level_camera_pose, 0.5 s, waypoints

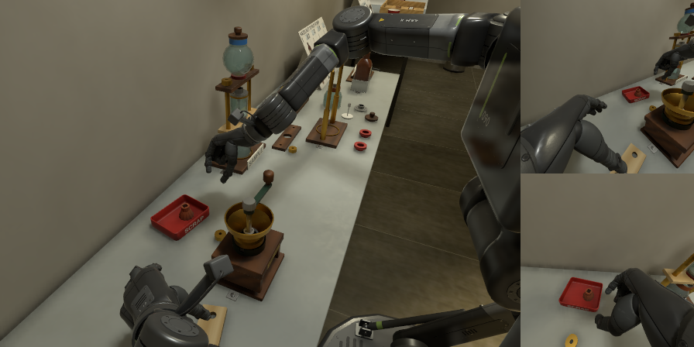R -98 498 693, -30 91 -30, -71 0 71, 26, tips 15 18 124, 16 75 125, 7 44 74, -10 40 66, -22 39 60. L -124 487 338, 20 83 53, 80 17 -57, 96, tips 15 12 123, 21 -106 124, 4 -106 125, -13 -107 122, -28 -104 102. Base. Camera 650, 1 58 81, 100 -2 0
R475625423470591470429500571026t500500500i500500500m500500500r500500500l500500500 L469622335520583553580517443096t500500500i500500500m500500500r500500500l500500500 B500500500

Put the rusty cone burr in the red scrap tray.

done
